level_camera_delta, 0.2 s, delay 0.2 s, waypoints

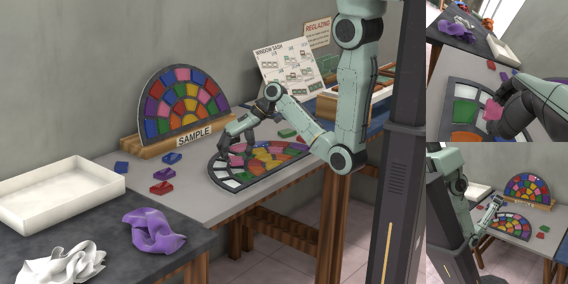R 88 863 1925, -6 100 -1, -98 -6 -17, 43, tips 20 25 148, 31 87 150, 8 87 150, -13 52 68. Base. Camera 927, 0 39 92, 100 -1 0

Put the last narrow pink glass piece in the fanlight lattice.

R506512502501500499486t501512498i499493499m500493499r500500500 B500500500
